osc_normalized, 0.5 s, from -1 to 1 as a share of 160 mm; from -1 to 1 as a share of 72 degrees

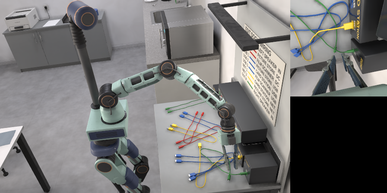R 619 -325 85, 2 -37 -93, 100 5 0, 26. Base. Camera 313 -1231 1160, -6 83 -55, 99 -2 -13

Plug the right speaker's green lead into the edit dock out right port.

[-0.027, 0.015, -0.004, -0.002, 0.000, -0.128, 0.63, 0.000, 0.000, 0.000]
